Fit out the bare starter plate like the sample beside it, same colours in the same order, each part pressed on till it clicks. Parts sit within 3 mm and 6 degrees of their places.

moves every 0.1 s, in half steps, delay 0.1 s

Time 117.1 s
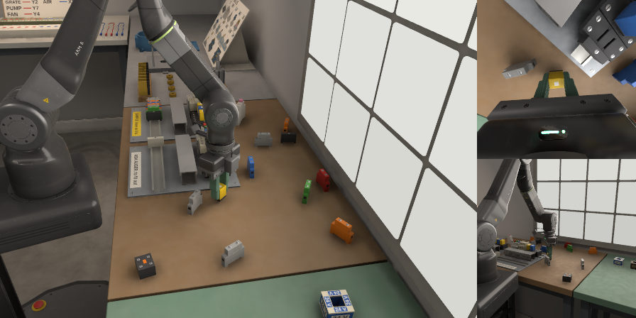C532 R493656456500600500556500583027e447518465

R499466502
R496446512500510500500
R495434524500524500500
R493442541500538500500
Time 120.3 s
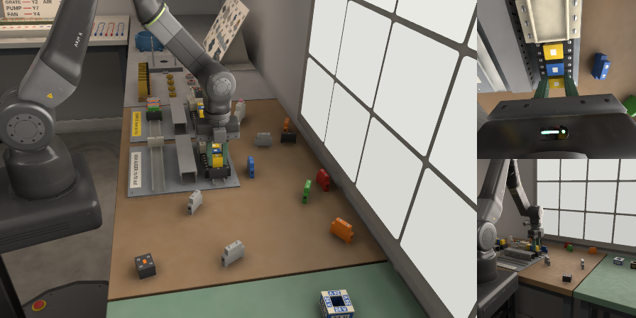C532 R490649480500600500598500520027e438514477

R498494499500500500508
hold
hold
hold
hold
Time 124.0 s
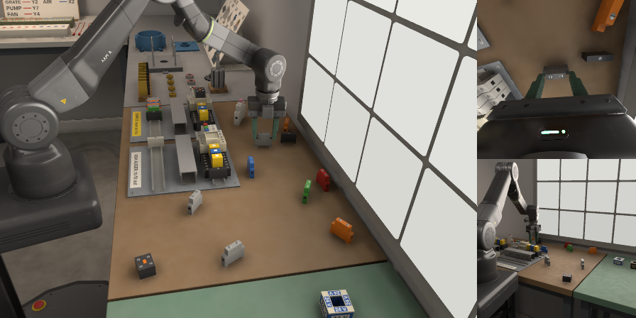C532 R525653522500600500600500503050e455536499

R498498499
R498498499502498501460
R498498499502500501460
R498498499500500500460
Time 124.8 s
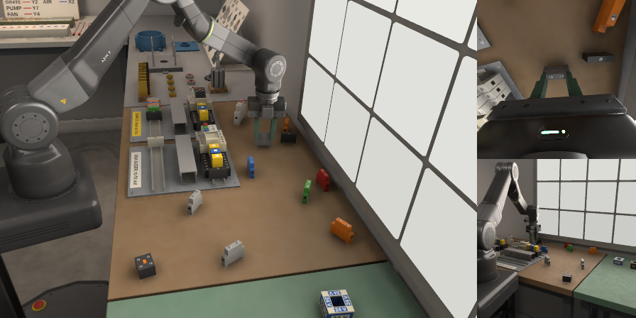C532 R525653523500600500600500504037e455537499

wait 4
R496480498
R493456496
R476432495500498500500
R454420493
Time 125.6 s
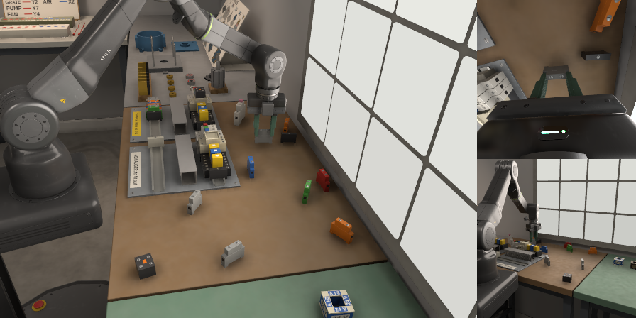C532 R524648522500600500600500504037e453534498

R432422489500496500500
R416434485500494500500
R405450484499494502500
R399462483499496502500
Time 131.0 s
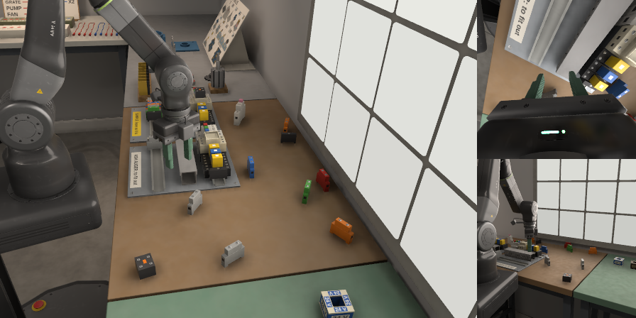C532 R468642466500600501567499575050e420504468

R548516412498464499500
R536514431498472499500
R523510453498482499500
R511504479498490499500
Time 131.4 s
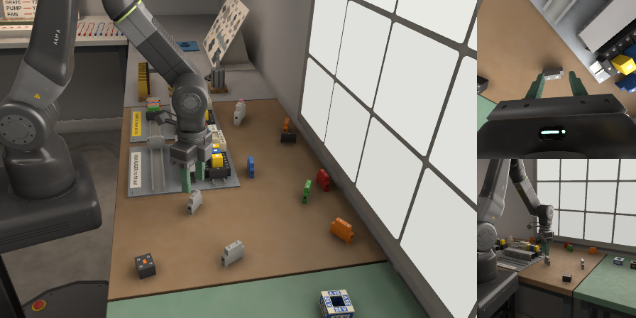C532 R478645448500600501545499589050e431508460

hold
hold
hold
hold
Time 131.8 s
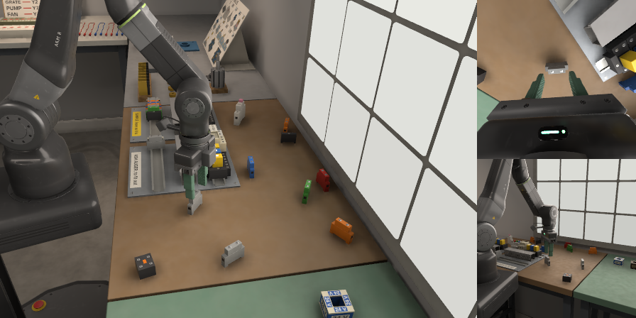C532 R479646445500600500541500591050e433508459

hold
R499500502
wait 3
R497516501
R497534501
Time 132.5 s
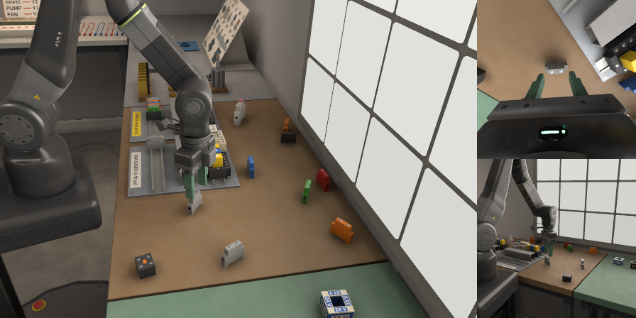C532 R479646445500600500541500591050e433509459

R499532502
R499520502
R497508501
hold
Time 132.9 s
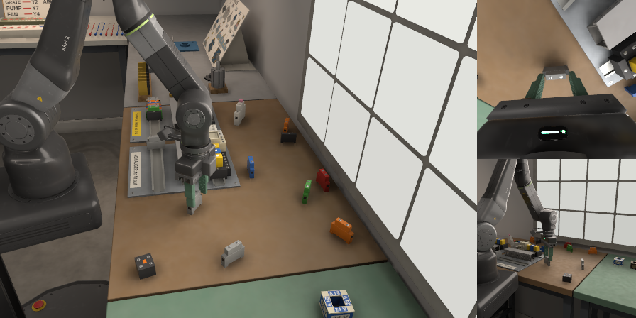C532 R479653445500600500541500591050e439512459

hold
R500500500500500500460
R500500500500500500460
R497498501500500500460
R497498501500500500463
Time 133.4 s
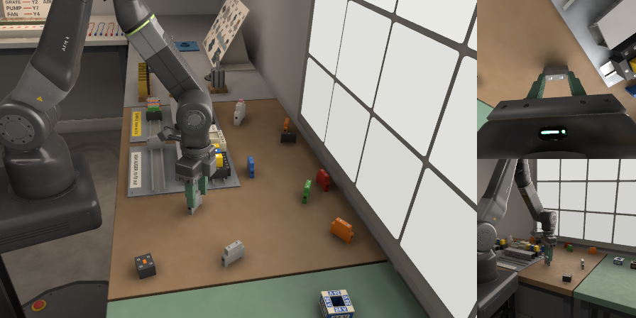C532 R480653445500600500541500591037e439512459

hold
hold
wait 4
R497482501
R496462504500502500500
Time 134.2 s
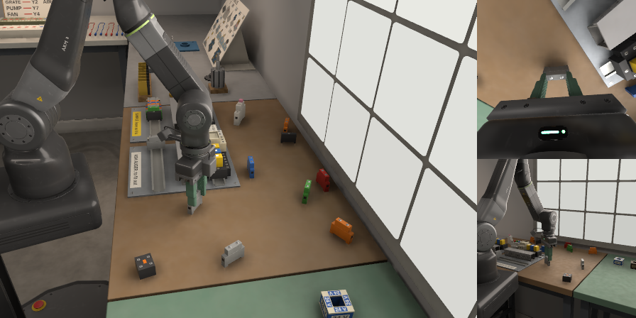C532 R479653445500600500541500591037e439512459

R485442522500510500500
R475430541500518500500
R463436560500526500500
R456452574500532500500
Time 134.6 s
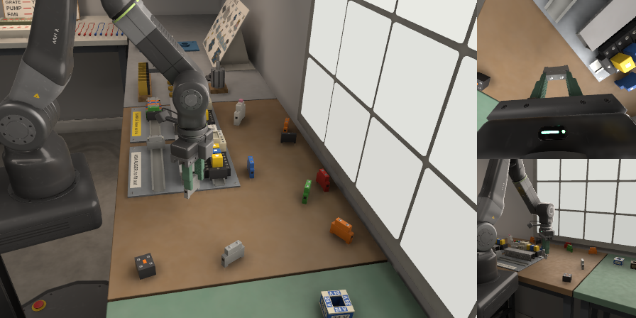C532 R477641450500600500548500588037e426506461

R450466582500536500500
R448476586502538501500
R450486587502540501500
R449494589502540501500
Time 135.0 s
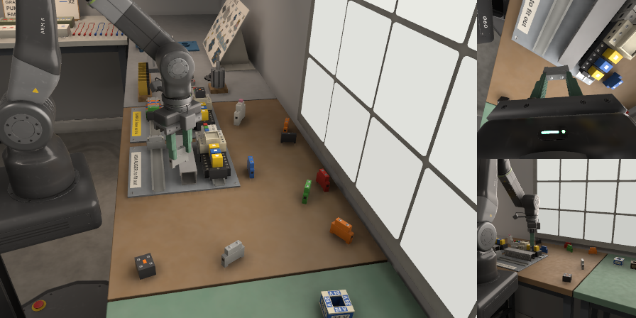C532 R466633468500600499569500572037e410500466

R448502590503538499500
R447510588500538500500
R448518586502540501500
R451528585502538501500
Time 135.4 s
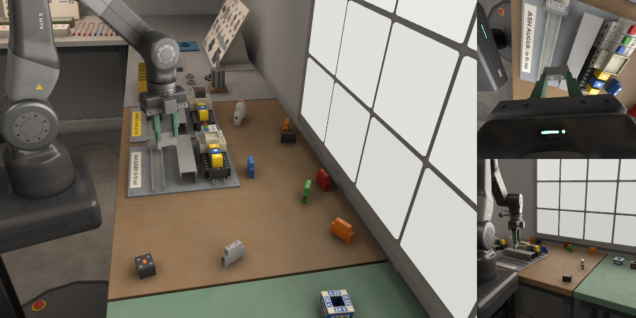C532 R455633487500600499588500548037e403499470

R457540577502534501500
R463552564502528501500
R475550541502518501500
R488540519502510501500
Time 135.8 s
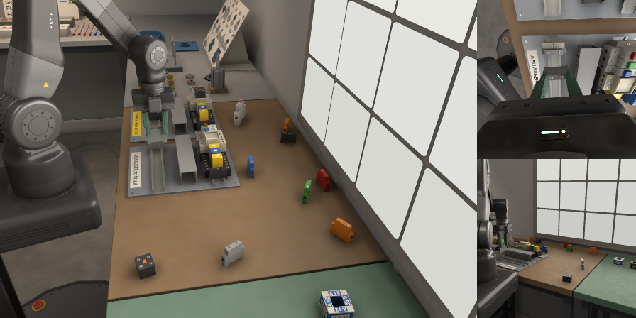C532 R446641504500600499597500524037e405502482

R496524504
hold
hold
hold
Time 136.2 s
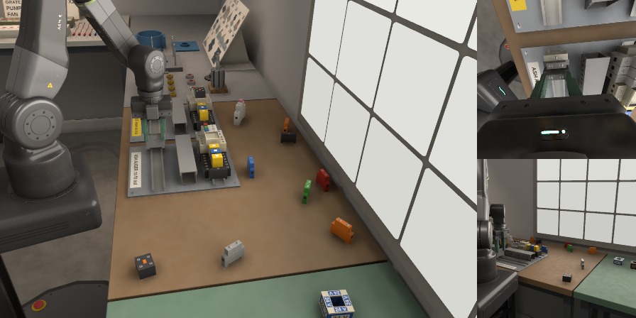C532 R444647506500600500598500520037e409505488

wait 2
R501500498
hold
R501498498
R501498498
hold
R500500500
R498506504
R497514505
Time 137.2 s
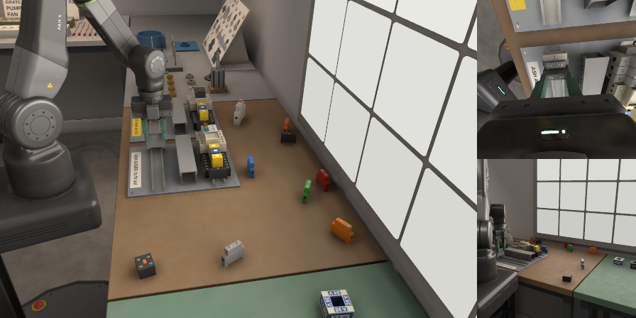C532 R444647506500600500598500520037e409505488

R498514504
R499512502
R498514499
R498518499
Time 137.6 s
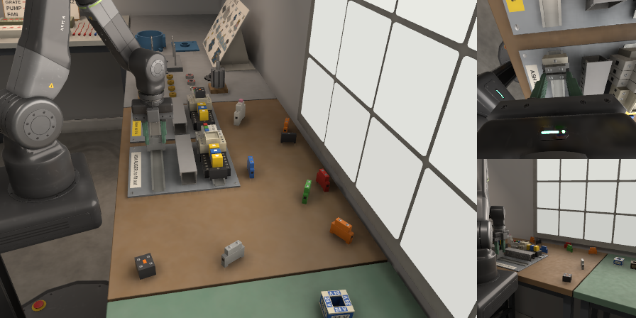C532 R444650507500600500598500520037e411506491

R499520497
R499526497
R499528497498500499500
R499526497
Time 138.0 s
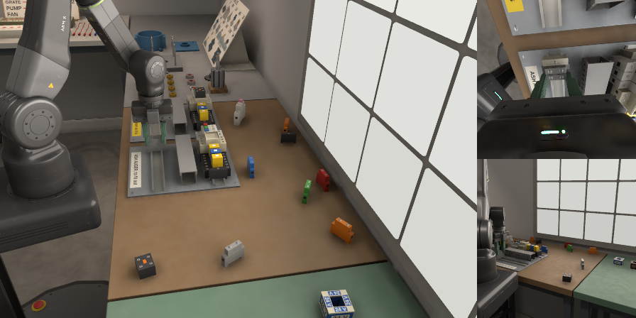C532 R444651508500600501598500520037e412507493

R499516497
R499506497
R499500497
R499494497
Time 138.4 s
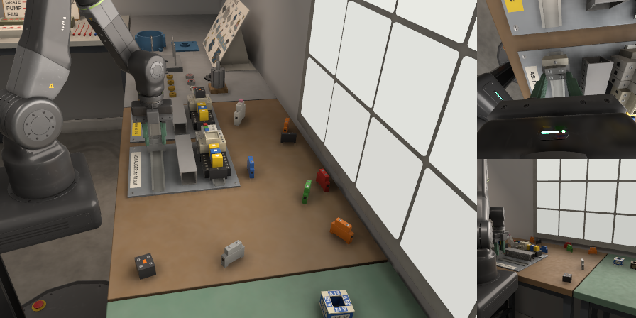C532 R444651508500600500598500520037e411507492

hold
R499492497
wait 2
R499492497500500500510
R499492497500500500508
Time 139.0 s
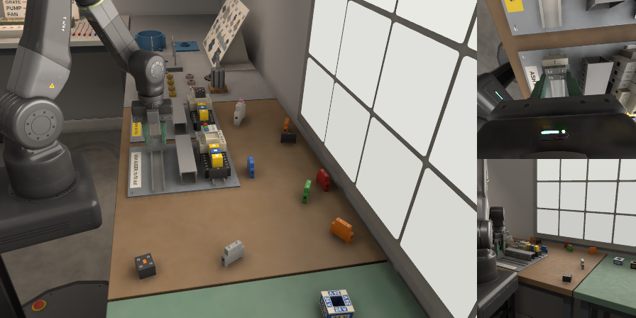C532 R444651508500600500598500520037e411507492

hold
hold
R501490498
R502472496
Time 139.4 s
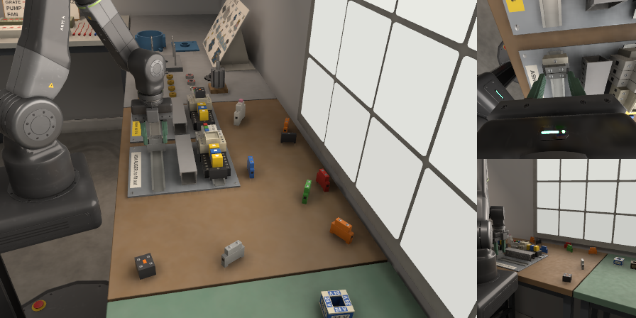C532 R444650507500600500598500520045e411506491

R519458485500490500500
R545454464500476500500
R568462449500466500500
R581476440498460499500
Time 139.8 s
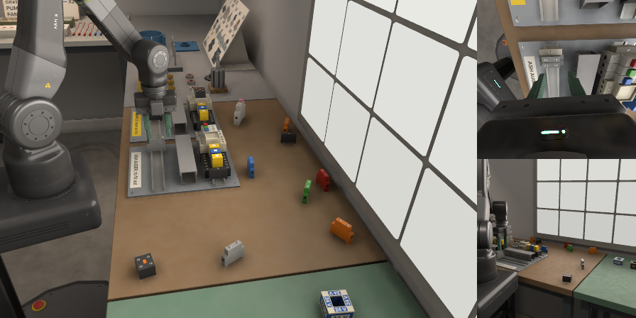C532 R449642504500600500596500528045e408503483

R585486437498456499505
R587492436498454499500
R588496434498456499500
R588500434500456500500
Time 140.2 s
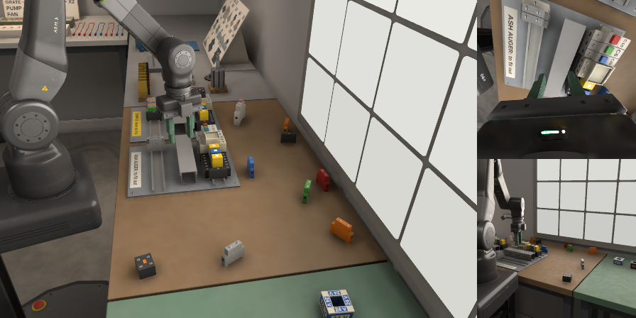C532 R468638490500600500582500558045e416503476

R586502435500454500500
R586502435498454499500
R587504436498456499500
R587506436498456499500
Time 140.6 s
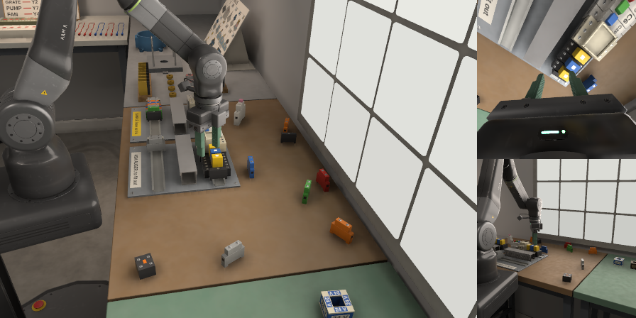C532 R487638476500600501557500582050e428508472

R586506435499456497500
R585506437499456497500
R585506437498456499500
R585506437500456500500
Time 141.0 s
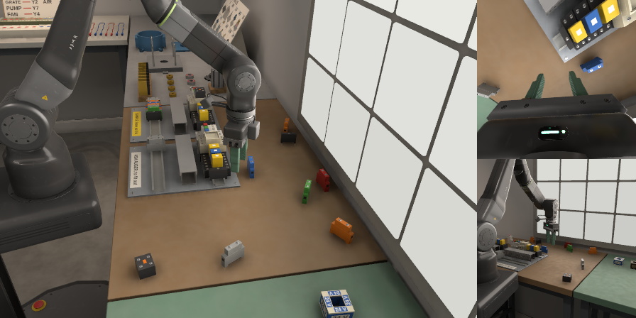C532 R507639462500600500527500596050e442514467

R585508437501456498500
R585508437499454497500
R585508437498454499500
R584508439498456499500
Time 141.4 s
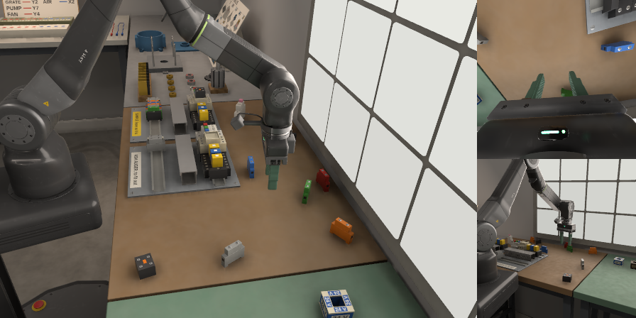C532 R526641448500600501492499600050e455524460

R582510438501456498500
R582510438501456498500
R582510438498458499500
R580510442498458499500
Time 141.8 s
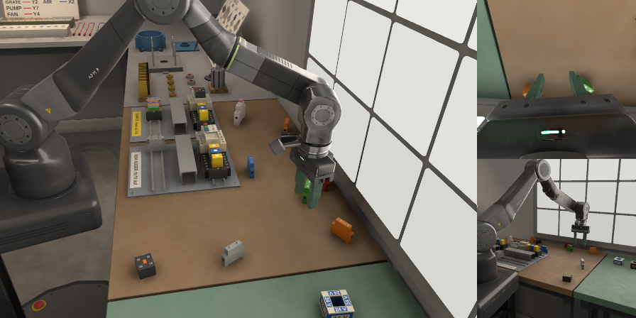C532 R546644433499600501459499591050e468538452

R570508450499464497500
R549506464499474497500
R526502479501484498500
R511498492
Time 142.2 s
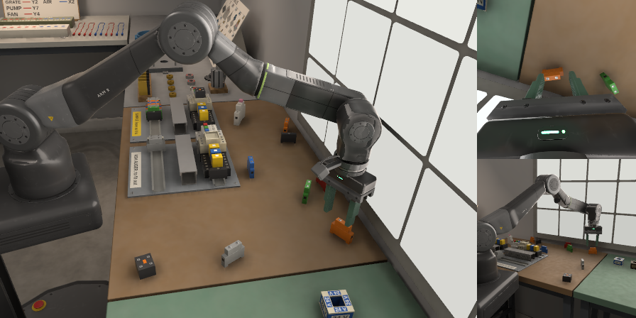C532 R561646422500600500436500577050e478553447

hold
R496498503498500499500
hold
hold
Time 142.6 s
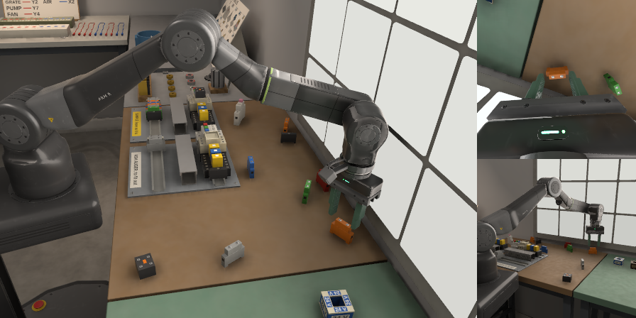C532 R563646421500600500434500575050e479555446

hold
hold
hold
R496496503
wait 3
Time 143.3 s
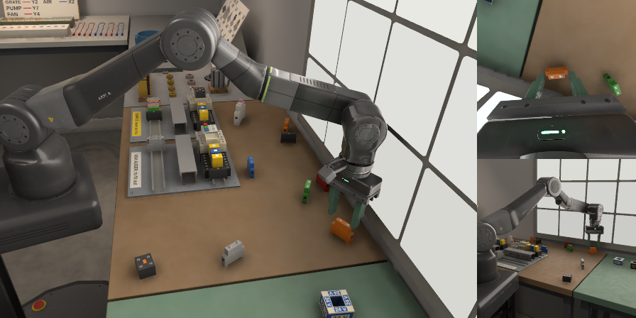C532 R562646421500600500434500575050e479555446

R497516501
R497534501
R497532501
R497518501
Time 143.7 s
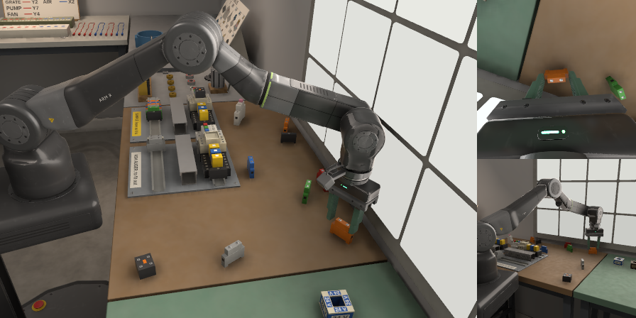C532 R562651421500600500434500575050e480557446

R497508501
hold
hold
R497496501500500500460
R497496501500500500460
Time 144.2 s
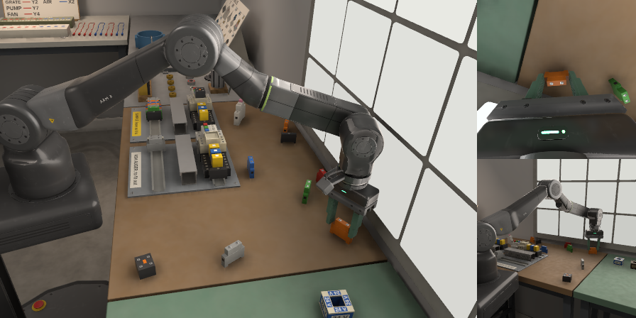C532 R562653421500600500434500575050e480558446

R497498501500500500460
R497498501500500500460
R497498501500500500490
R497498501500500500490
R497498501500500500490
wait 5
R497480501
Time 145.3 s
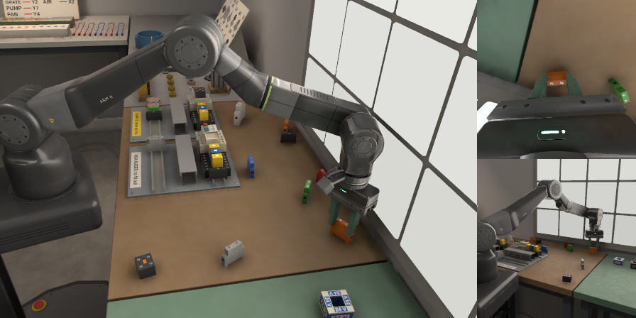C532 R562653421500600500434499575037e480558446

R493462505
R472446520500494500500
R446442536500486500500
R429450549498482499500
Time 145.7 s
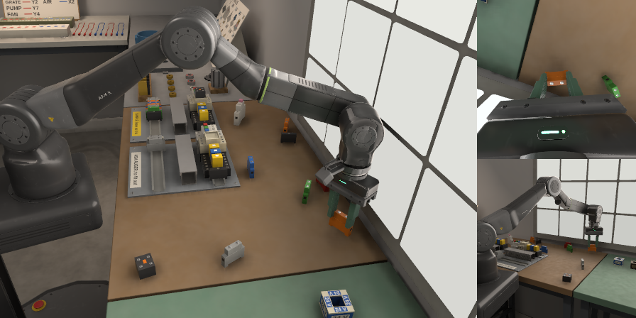C532 R560646423499600500433499574038e477552447

R420462554500480500500
R416470557500478500500
R415474558500480500500
R414476560502480501500
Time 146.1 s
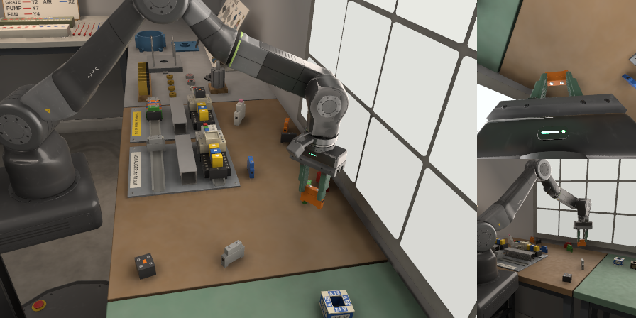C532 R543637435500600500422500563037e464533453

R414478560502478501500
R412482559499478502500
R412484559499478502500
R415486558500478500500
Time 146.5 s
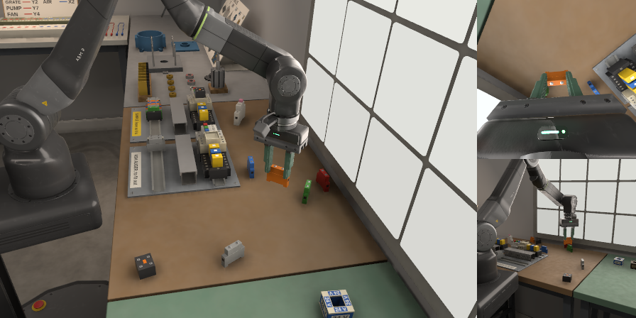C532 R525633448500600500413500549037e450520460

R415486558500480500500
R412488559502478501500
R412490559502478501500
R412494559500480500500
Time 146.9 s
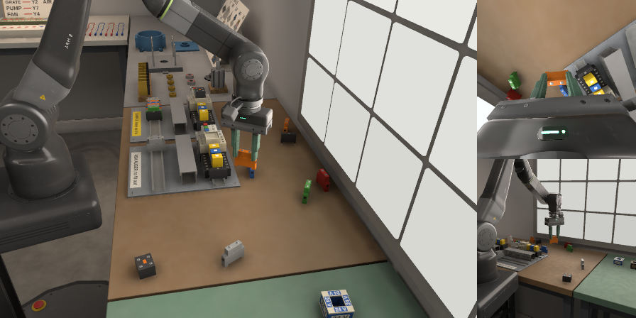C532 R506630461500600500406500534037e436511465

R414496560500478500500
R412496559501478503500
R412498559501478503500
R414502560500478500500
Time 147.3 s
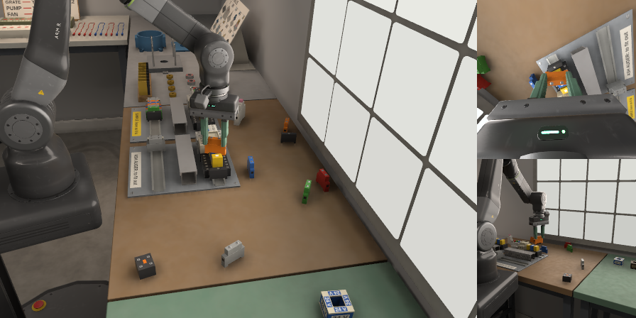C532 R487629474500600500402500518037e422505469

R415506558500478500500
R413510557502478501500
R413514557502480501500
R416520557502480501500
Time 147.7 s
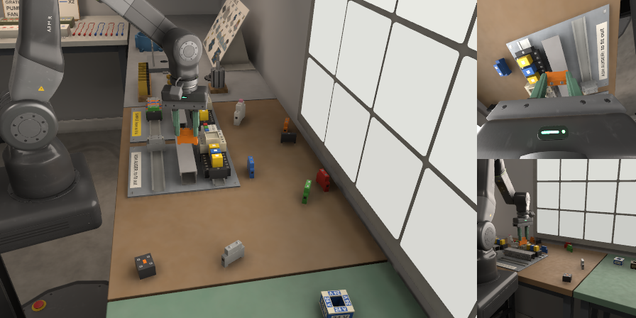C532 R467631488500600500400500500037e410501472

R421530557502480501500
R428544551502482501500
R439552541500484500500
R463550526500490500500
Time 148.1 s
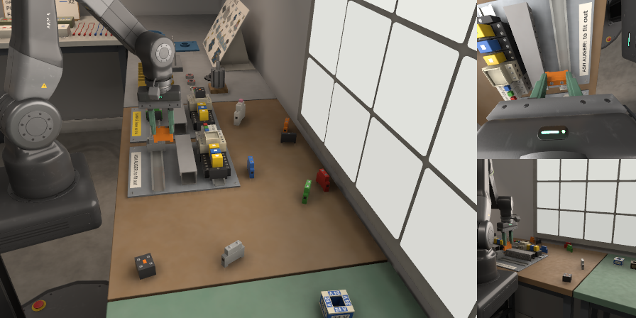C532 R450638500500600500401500485037e405501478

R483542512502496501500
R496524503
hold
hold
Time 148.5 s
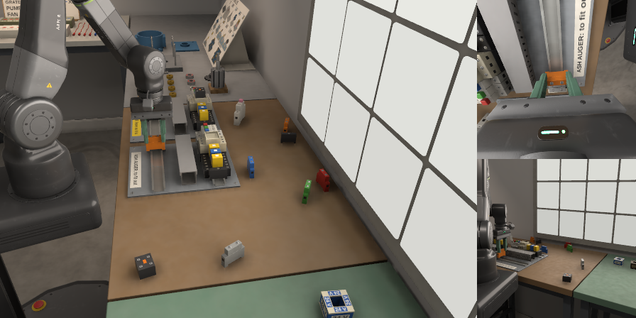C532 R445647503500600500402500481037e409504486

hold
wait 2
R501500498
hold
hold
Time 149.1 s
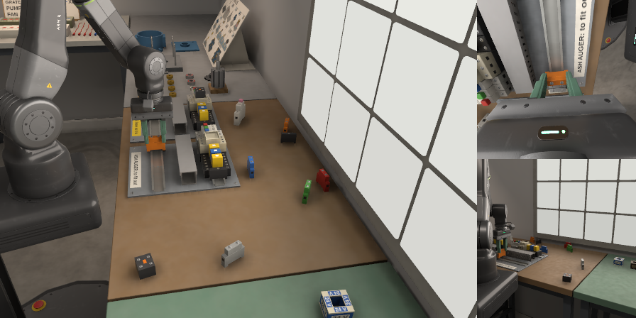C532 R445647503500600500402500481037e409504486

hold
R498508504
R497514505
R498514504
R499512502
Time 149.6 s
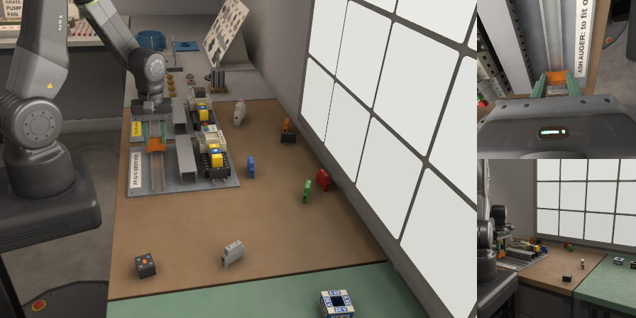C532 R445648504500600500402500481037e410505488

R500514500
R501516498
R499520497500500500500
R499528497
